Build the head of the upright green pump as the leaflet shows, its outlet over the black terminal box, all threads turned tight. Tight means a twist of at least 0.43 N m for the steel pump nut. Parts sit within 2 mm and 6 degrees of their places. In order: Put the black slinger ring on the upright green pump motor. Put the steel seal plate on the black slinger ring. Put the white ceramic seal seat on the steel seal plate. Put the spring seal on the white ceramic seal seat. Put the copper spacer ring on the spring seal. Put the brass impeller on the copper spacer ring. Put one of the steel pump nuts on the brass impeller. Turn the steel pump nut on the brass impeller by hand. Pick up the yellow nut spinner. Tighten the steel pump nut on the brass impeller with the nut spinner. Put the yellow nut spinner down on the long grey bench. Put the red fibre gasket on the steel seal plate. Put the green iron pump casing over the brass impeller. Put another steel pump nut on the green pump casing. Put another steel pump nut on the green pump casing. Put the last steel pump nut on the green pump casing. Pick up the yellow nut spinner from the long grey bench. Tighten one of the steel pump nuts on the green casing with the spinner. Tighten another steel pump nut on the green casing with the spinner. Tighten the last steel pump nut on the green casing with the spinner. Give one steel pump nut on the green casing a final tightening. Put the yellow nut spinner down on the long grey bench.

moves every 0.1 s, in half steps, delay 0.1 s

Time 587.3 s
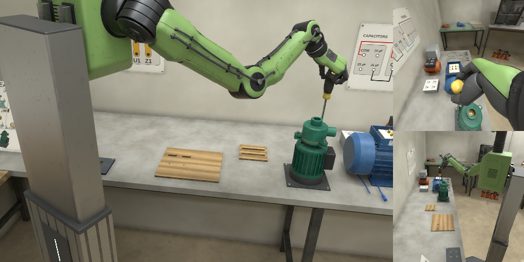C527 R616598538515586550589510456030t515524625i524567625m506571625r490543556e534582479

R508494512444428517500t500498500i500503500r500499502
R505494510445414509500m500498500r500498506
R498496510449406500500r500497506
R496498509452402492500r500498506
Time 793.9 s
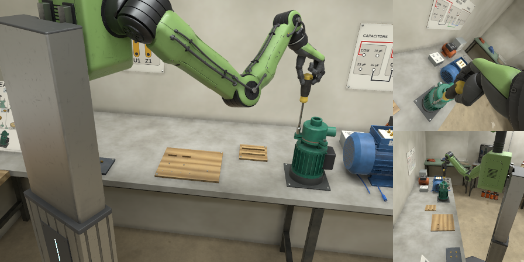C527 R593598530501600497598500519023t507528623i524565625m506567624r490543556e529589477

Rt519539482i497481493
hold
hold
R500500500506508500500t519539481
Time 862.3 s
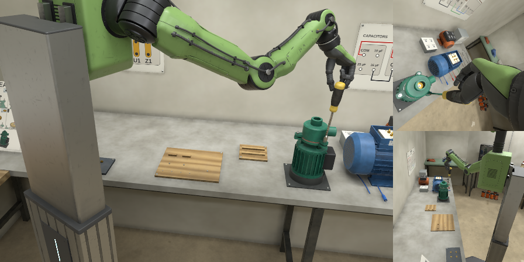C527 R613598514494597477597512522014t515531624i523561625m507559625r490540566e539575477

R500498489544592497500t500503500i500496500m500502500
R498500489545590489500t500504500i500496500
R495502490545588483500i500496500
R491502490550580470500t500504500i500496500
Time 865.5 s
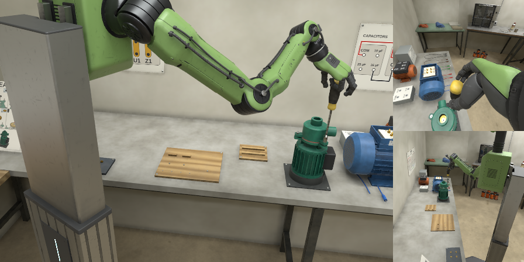C527 R612598513524590537578505438056t515512624i523582625m506583625r490540566e534587462

R502498501477476510500
R501496503478474507500
R501498503479474505500
R499498502481476504500
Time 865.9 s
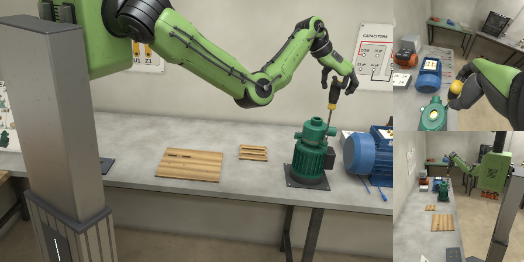C527 R612598513511597524589501454056t515512624i523582625m506583625r490540566e536583466

R499498502489484502500
hold
R500500500
hold
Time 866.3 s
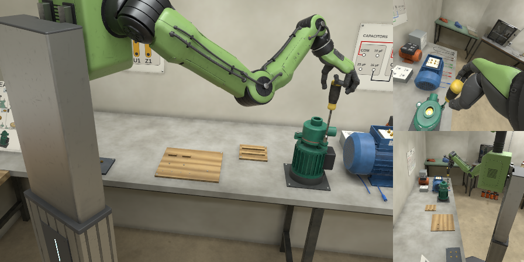C527 R612598513508598519592500460056t515512624i523582625m506583625r490540566e536583467

hold
hold
Rt500503500i500498500m500498500
Rt500506500i500495500m500495500
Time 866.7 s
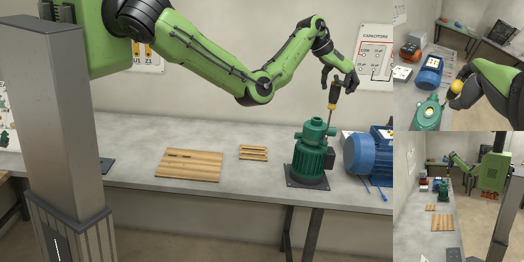C527 R612598513509598519592500460056t515512624i523582625m506583625r490540566e536583467

Rm500495500
Rt500505500i500495500m500495500
Rt500504500i500495500m500495500
Rt500504500i500495500m500495500
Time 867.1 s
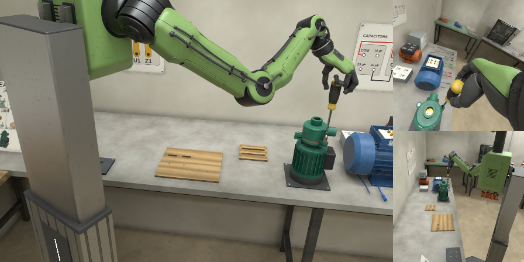C527 R612598513509598519592500460044t515518624i523576625m506577625r490540566e536583467

Rt500504500i500495500m500495500
Rt500504500i500495500m500495500
Rt500504500i500495500m500495500
Rt500504500i500495500m500495500
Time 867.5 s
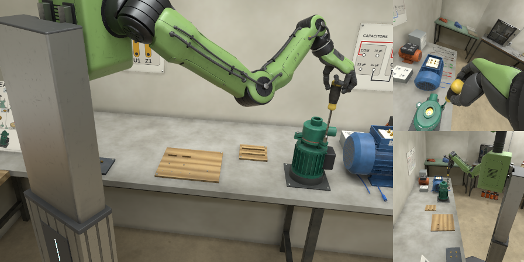C527 R612598513509598519592500460033t515522625i523570625m506570625r490540566e536583467

Rt499500500i500499500m500495500
Rm500495500
Rm500495500
Rt500504499i500498499m500500499
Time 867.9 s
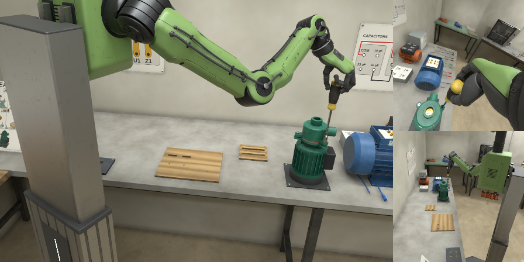C527 R612598513509598519592500460030t515522625i523568626m506565626r490540566e536583467

Rt501510498i500496499m500499499r500500498
Rt501515497i500494499m500497498r500500497
Rm500494498r500500497
Ri499493499r500500497
Rr500500497
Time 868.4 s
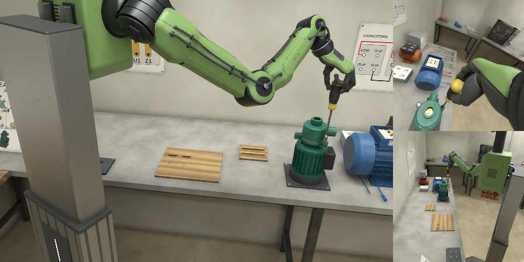C527 R612598513509598519592500460027t515525624i524568625m507565625r490540563e536583467

Ri499493498r500500497
Rr500500497
hold
Rr500501497
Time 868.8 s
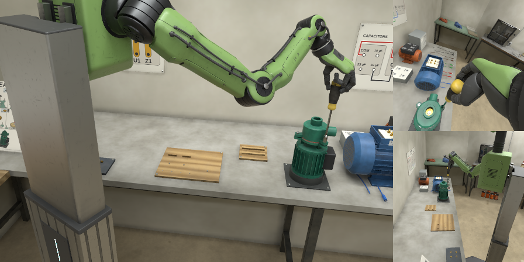C527 R612598513509598519592500460027t515525624i524567625m507565625r490540559e536583467

R499498502
R500498504499498502500
Rr500501499
R500498504500498500500
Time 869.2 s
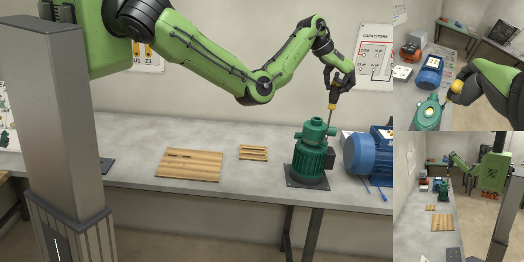C527 R612598513508598519592500461027t515524624i524567625m507565625r490542557e537583467

R500498504
hold
hold
R499500502497496501500t501511498r500501500
R499500502495492502500t501505499i499497499m500498499
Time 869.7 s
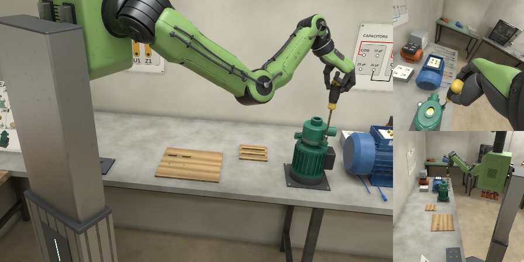C527 R613598514508598519592500461027t515524624i524567625m507565625r490542556e537583468

R501498503487484506500t500499500i500501500m500501500r500499500
R503500503479474509500t500498500i500502500m500502500r500499500
R503500508468454511500t500497500i500503500m500503500
R503500510459438512500
